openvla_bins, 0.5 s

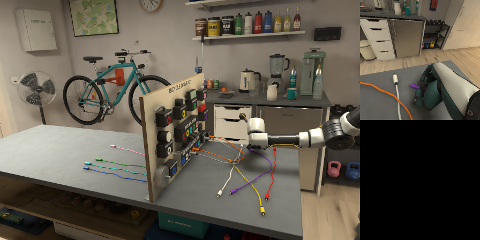R 377 144 1316, -20 74 65, 85 -20 49, 12, tips 18 27 106, 18 66 108, 7 44 74, -10 40 66, -21 39 60. Base. Camera 560, -5 -96 -29

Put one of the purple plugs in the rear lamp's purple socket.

128 146 134 128 128 128 32 128 128 128 128 128 128 128 128 128 128 128 128 128 128 128 128 128 128
